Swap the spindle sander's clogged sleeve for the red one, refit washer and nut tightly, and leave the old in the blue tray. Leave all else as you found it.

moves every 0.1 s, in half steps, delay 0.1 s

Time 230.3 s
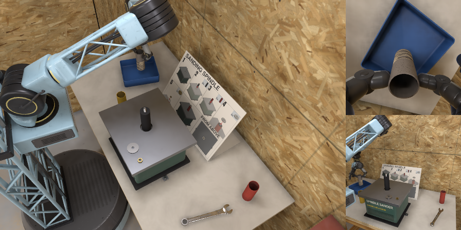C555 R460767536500600500430500571037t500469658i530595677m500530660r470594677e485636441

R500542500e511528512
R500530500e506518511
R500518500e502510508
R499514498e503512505
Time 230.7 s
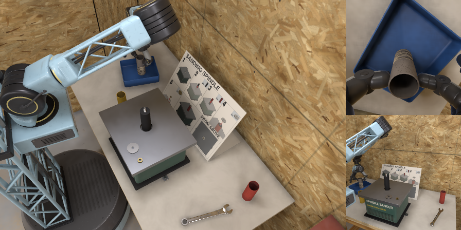C555 R460774536500600500430500571037t500469658i530594677m500530660r470594677e487641443

Re503506501
hold
R500500500
hold
Rt500503499m500494498
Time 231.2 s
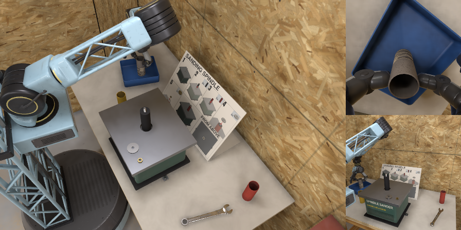C555 R460775535500600500430500571037t500469658i530594677m500530660r470594677e487642443

Rt500501500m500498500
R500500500500498500500t500499500m500501500
R500500500500500500500
R500496500t500499500m500501500
R500478500t500499500m500501500
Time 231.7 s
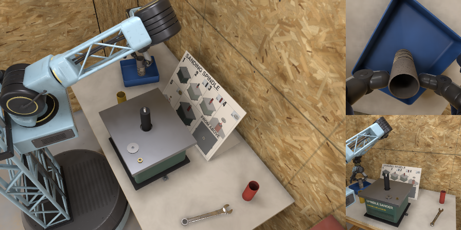C555 R460774535500600500430500571040t500468658i530594677m500531660r470594677e487642443

R500456500t500496500m500503500
R501426497t500492504i500510495m500507505r500510495e486460474
R504404495500498500500t500492505i500517491m500507507r500517491e483450461
R510398485500496500500t500495504i500521487m500505505r500523486e483448452
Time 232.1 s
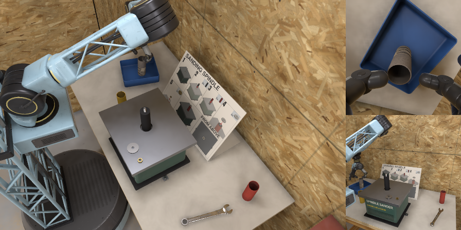C555 R461760535500600500429500571052t500462660i530602673m500537664r470602673e484633437

R518402474498494501500i500519487m500501502r500519487e483450443
R529418457498494501500i500513490r500512491e486458433
R539436442498494501500i500509493r500508493e489466422
R552456428498492501500i500505496e495478412
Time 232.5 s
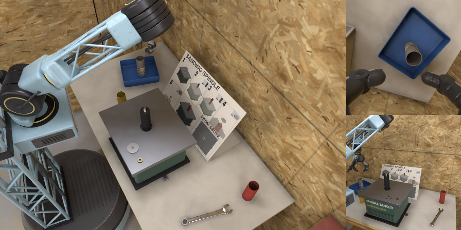C555 R466742526501600500426500567055t500460663i530622660m500539666r470621660e481623423

R560472419498492501500t500499501r500503497e496488406
R563488411498492501500i500501499r500502498e497496403
R564496408498492501500e495500404
R565498412500492500500e493504408
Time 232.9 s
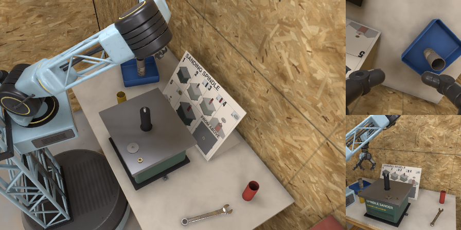C555 R479738508500600500422500562056t500459664i530623658m500539666r470624657e479622402

R565498412500492500500i500502498e490504412
R565500410498490501500e488506415
R565500410497490499500e484508417
R563498411499490498500e482510421
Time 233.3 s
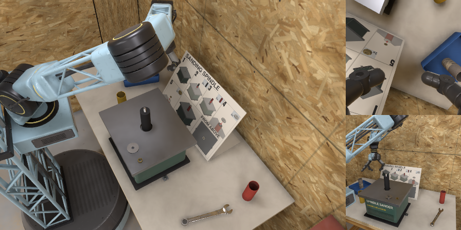C555 R495738485500600500417500556056t500459664i530623659m500539666r470624657e476624383

R563498411500490500500e480512422
R565498410500490500500e480514426
R565500412497490499500e480516431
R564498410497490499500e479514436
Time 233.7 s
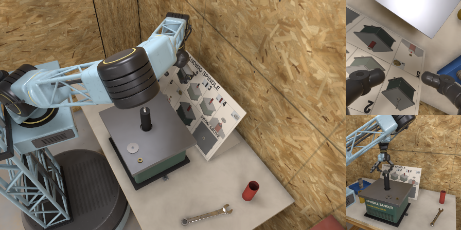C555 R506737468500600500413499550056t500459664i530623659m500539666r470624657e472627366

R563498411499490498500e477516437
R563498411499490498500e479518441
R564498412500490500500e480518447
R564498412500490500500e480518452
